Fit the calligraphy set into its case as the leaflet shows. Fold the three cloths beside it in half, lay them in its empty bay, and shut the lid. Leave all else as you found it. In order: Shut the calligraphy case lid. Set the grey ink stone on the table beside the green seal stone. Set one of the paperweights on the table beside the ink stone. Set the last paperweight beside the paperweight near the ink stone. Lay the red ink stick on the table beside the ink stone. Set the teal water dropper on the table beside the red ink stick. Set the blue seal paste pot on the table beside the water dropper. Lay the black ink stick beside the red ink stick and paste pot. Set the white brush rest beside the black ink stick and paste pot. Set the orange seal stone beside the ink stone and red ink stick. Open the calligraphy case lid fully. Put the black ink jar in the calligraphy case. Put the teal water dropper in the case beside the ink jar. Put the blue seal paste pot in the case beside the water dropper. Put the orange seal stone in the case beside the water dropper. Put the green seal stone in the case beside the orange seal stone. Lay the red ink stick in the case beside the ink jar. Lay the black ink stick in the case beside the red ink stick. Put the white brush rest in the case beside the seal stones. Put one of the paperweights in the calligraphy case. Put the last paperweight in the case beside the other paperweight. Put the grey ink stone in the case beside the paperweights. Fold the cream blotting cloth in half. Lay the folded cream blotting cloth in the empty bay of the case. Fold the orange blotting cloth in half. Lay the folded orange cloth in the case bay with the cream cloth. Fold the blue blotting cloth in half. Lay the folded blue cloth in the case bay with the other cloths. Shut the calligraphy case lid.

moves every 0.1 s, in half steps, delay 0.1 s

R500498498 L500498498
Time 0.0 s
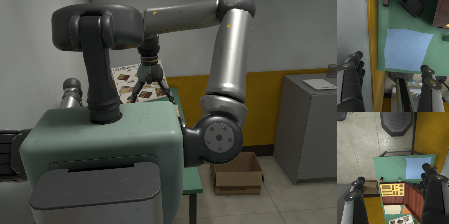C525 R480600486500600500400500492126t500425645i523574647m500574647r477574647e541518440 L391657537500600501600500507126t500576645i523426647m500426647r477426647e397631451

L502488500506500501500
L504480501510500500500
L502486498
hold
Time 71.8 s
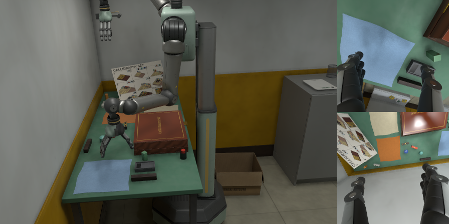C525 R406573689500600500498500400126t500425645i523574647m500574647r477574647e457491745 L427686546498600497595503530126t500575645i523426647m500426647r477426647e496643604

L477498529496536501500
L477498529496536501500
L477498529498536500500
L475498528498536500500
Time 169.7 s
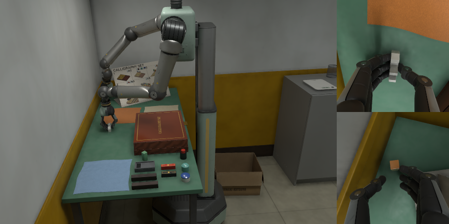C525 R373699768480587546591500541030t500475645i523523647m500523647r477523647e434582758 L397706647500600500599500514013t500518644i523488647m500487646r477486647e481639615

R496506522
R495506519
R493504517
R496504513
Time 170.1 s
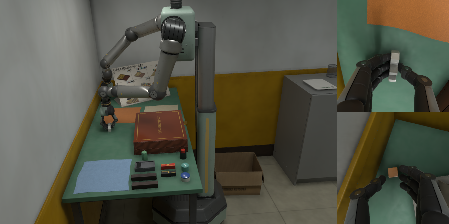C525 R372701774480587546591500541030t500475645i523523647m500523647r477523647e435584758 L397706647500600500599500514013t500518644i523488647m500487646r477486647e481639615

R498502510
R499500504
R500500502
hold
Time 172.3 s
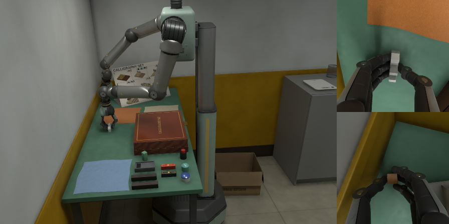C525 R371702776480587546591500541019t500480645i523507646m500517647r477506646e435585758 L397706647500600500599500514013t500518644i523488647m500487646r477486647e481639615

Rt500507497i500497498m500493498r500498499
Ri500498499 Lt500484494i500511496
Rt500507498m500491497r500498499
Rm500490497
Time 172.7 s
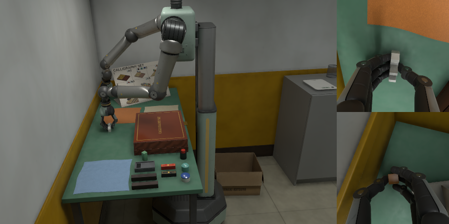C525 R371702776480587546591500541017t500483644i523504645m500518647r477504645e435585758 L397706647500600500599500514013t500518645i523488647m500487646r477486647e481639615

hold
R505490493t500507498
R509476481m500489496r500499500
R512470461
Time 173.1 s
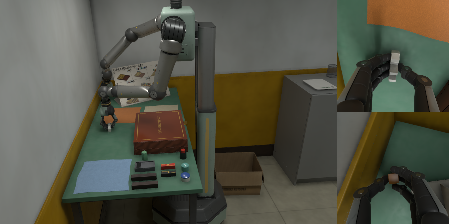C525 R372700774480587546591500541017t500483644i523504645m500518647r477503644e435583759 L397706647500600500599500514013t500518645i523488647m500487646r477486647e481639615

R514472437
R517478422500500500500t500509497i500499500m500488496r500499500
R516480415t500510496m500487496r500498499
R513482417
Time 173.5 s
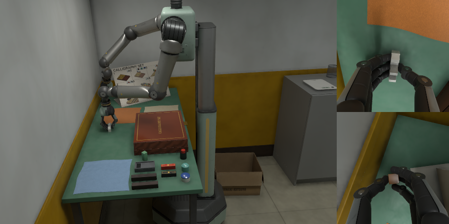C525 R375695758479587545591500541017t500484644i523504645m500518647r477502644e433581757 L397706647500600500599500514013t500518645i523488647m500487646r477486647e481639615

R514484415i500499500m500486495
R514486415
R514486415
R517484420500494500500
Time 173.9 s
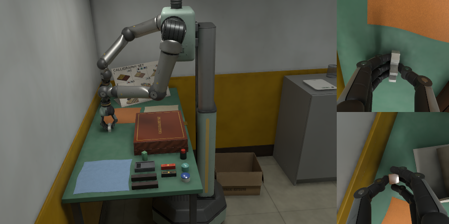C525 R377693742479587545591500541017t500484644i523503645m500519647r477501644e431581750 L397706647500600500599500514013t500518645i523488647m500487646r477486647e481639615

R527482423500484500500
R532480430500478500500
R538480431500472500500e492486487
R537480435500472500500
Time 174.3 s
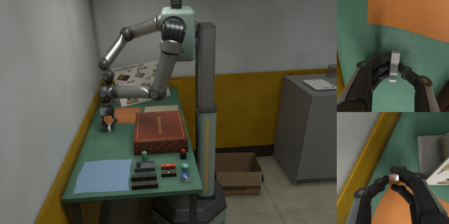C525 R383689724472587541583501555017t500484644i523503645m500519647r477501644e428579745 L397706647500600500599500514013t500518645i523488647m500487646r477486647e481639615

R537478433500472500500 L502498498
R537478433500470500500t500509497i500501501m500485495
R537478433500470500500
R537480433502470500500
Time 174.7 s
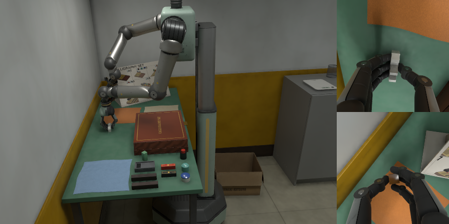C525 R390685711464587535571501571017t500484644i523504646m500519647r477501644e427578743 L397706647500600500599500514013t500518645i523488647m500487646r477486647e481639615

R537480433502472500500
R534480441500476500500
R525484456500480500500i500499500m500484494r500499500
R514492474500488500500
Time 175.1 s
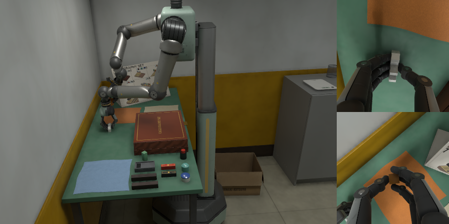C525 R397681697458586527554500584016t500484644i523504646m500519647r477501644e425576736 L397706647500600500599500514013t500518645i523488647m500487646r477486647e481639615

R508496491
hold
R502498500
hold
hold
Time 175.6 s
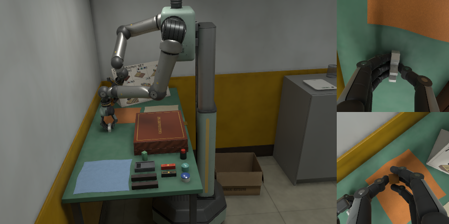C525 R398681696457586526553500585016t500484644i523503646m500518647r477500644e425576736 L397706647500600500599500514013t500518645i523488647m500487646r477486647e481639615

L502488498
L502476500
L502466500
L502456498
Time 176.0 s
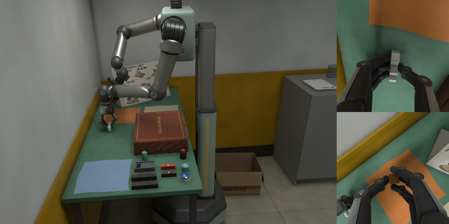C525 R398681696457587526553500585016t500484644i523503646m500518647r477500644e425576736 L397702647500600500599500514013t500518645i523488647m500487646r477486647e481639613

L503440496
L504430490500498500500
L509434467500494500500
Ri500501500m500483493 L518448442500490500500
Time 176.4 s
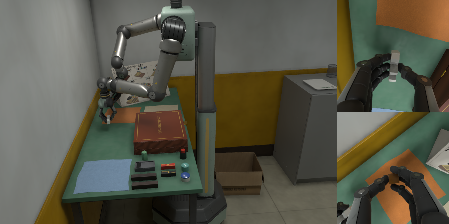C525 R398681696457587526553500585016t500484644i523503646m500518647r477500644e425576736 L398690645500600500599500515013t500518645i523488647m500487646r477486647e480639610

L525466421500484500500
L529476407500480498500
L532480402500480498500
L532482400500480500500
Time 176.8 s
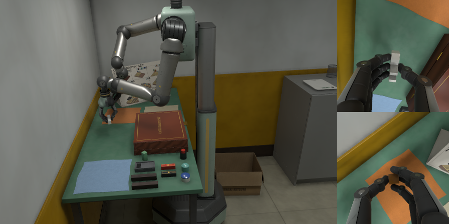C525 R398681696457587526553500585016t500484644i523504646m500518647r477500644e425576736 L404683624500600501595500530013t500518645i523488647m500487646r477486647e487641596

L536486404500478500500i500512495m500507498
L542490405498474500500e538500453
L545496408498474500500e542498456
L547498408498472500500e546498465
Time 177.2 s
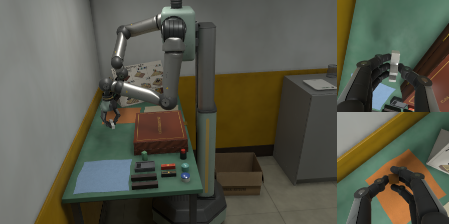C525 R398681696457587526553500585016t500484644i523504646m500518647r477500644e425576736 L412681606499600500589500545013t500518645i523488647m500487646r477486647e495642588

L549500411500470498500e547498471
L551500409500470498500e547496475
L551498409498470500500
L549498409498470500500
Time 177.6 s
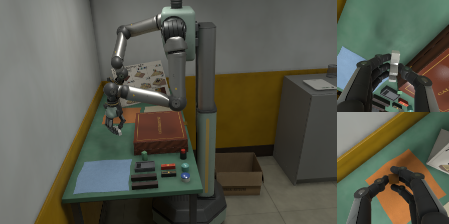C525 R398681695457586526553500585016t500484644i523504646m500518647r477500644e425576736 L422681585500600501577500563013t500518645i523488647m500487646r477486647e506641582

L550500407498470500500
L549498409498470500500
L549498411498470500500
L551498409500470498500
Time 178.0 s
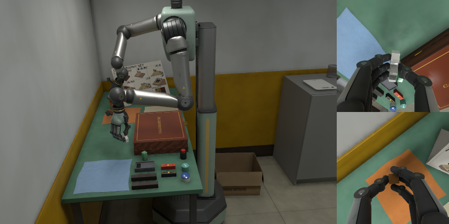C525 R398681695457586526553500585016t500484644i523504646m500518647r477500644e425576736 L433681565499600500561500579013t500518645i523488647m500487646r477486647e516640581

L552498407500470498500
L550500407498470500500
L549500409498470500500
L551498409498470500500
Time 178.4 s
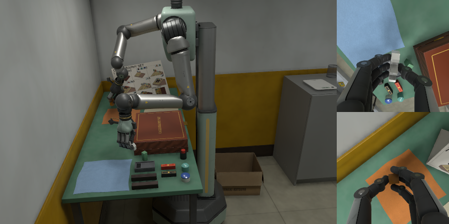C525 R398681695457586526553500585016t500484644i523504646m500518647r477500644e425576736 L445681542500600501539499592013t500518645i523488647m500487646r477486647e519640581

L551498411498472500500e497496481
L555500414498472498500
L566502428498476498500
L581506440498478500500
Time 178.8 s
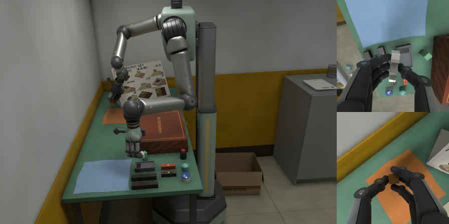C525 R398681695457586526553500585016t500484644i523504646m500518647r477500644e425576736 L458682523500600501518499598013t500518645i523488647m500487646r477486647e519639579

L589510454498480500500
L592514460498482500500
L596514459498482500500
L594516460500484500500
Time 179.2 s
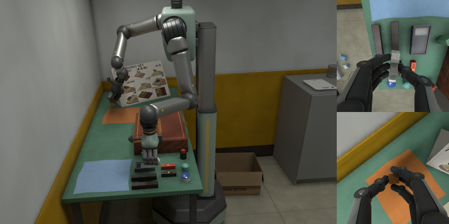C525 R398680695457586526553500585016t500484644i523504646m500518647r477500644e425576736 L475684515499600500506500600013t500518645i523488647m500487646r477486647e522640582

Ri500501501 L581528464500486498500
L563544472498488498500
L537558486
L514568498
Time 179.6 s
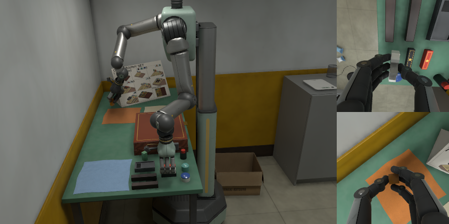C525 R398680695457586526553500585016t500484644i523505647m500518647r477500644e425576736 L491695507499600500496500600013t500518645i523488647m500487646r477486647e516642587

L502560502
L499544504
L502528502
L502516502
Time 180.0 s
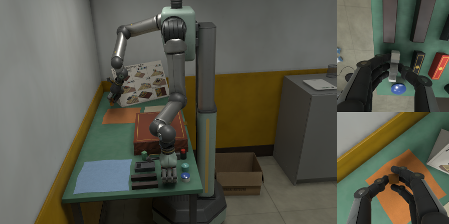C525 R398681695457587526553500585016t500484644i523505647m500518647r477500644e425576736 L491705508500600500496500600013t500518645i523488647m500487646r477486647e507643590

L500508502500500500500
hold
hold
hold
hold
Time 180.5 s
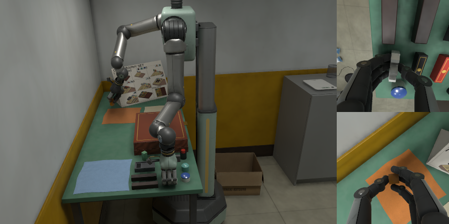C525 R398681695457586526553500585016t500484644i523505647m500518647r477500644e425576736 L491707508500600500496500600013t500518645i523488646m500487646r477486647e505643590

hold
hold
L504498503
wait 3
Lt500492498i500506498m500504499r500505499
Lt500499500i500501500m500501500r500501500
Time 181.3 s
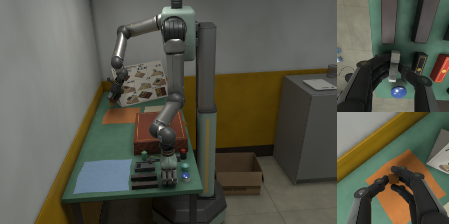C525 R398681695457586526553500585016t500484644i523505647m500518647r477500644e425576736 L491707508500600500496500600013t500518645i523488647m500487647r477486647e505643591

Lt500501500i500499500m500499500r500499500
hold
Lt500500499i500499500m500499500r500499500
Lt500501500i500499500m500498500r500498500
Lt500504500i500494500m500495500r500495500
Lt500505500i500492500m500494500r500494500
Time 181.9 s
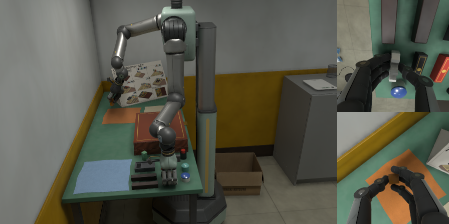C525 R398681695457586526553500585016t500484644i523505647m500518647r477500644e425576736 L491707508500600500496500600018t500520645i523486647m500485647r477484647e505643591

Lt500504500i500494500
Lt500501500
Lt500499500
hold
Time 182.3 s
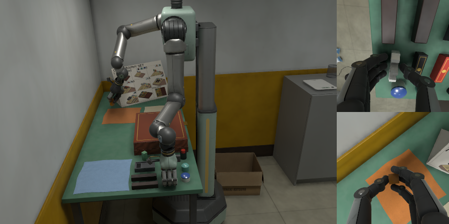C525 R398681695457586526553500585016t500484644i523505647m500518647r477500644e425576736 L491707508500600500496500600027t500524645i523479647m500479647r477479647e505643591

hold
R502492502e496488497 L502484502
R502484502e493476493 L502468502
R504478501e491468492 L502454500
R502474500e493470493 L502446500e553492476
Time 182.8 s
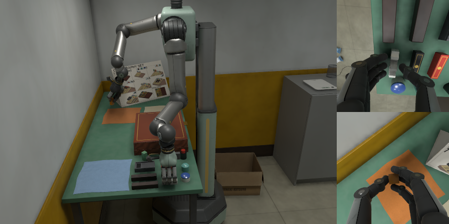C525 R398678695457586526553500585016t500484644i523505647m500518647r477500644e424572735 L491701508500600500496500600026t500523645i523479647m500479647r477479647e511643589

R502472502e495472495 L502440500
R504474503e495472495 L502444502
R502478502e495472493 L502454502
R502484502e495474493 L502466502
